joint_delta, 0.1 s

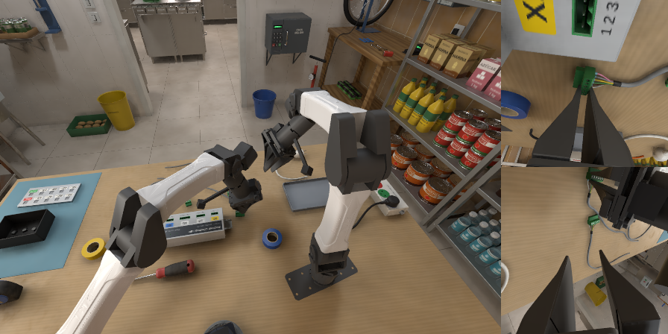R joints -13 7 97 69 53 -18, 359 -274 142, 21 56 -80, -19 83 53, 33. L joints 58 58 41 66 72 -47, 324 -163 22, -12 -38 -92, 95 -30 0, 9. Camera -84 -30 648, 66 -26 -70, -37 -93 0

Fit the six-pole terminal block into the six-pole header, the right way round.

R500500500500500500499 L502505491501501506533
